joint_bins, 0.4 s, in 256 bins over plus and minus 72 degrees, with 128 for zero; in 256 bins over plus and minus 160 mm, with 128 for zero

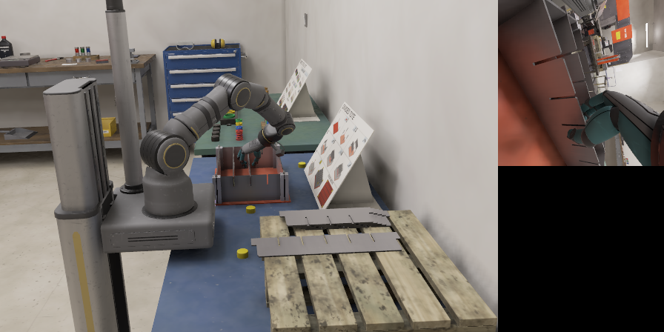R joints -36 55 16 72 -143 -70 21, 292 444 863, -6 49 -87, -100 2 8, 18, tips 12 24 105, 20 54 106, 6 54 105. Torso joints 532. Base. Camera 241 -1305 1444, 3 95 -32, 100 -4 -3

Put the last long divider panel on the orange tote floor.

128 114 127 126 129 117 138 56 128 128 128 128 128 128 128 128 128 128 128 128 128
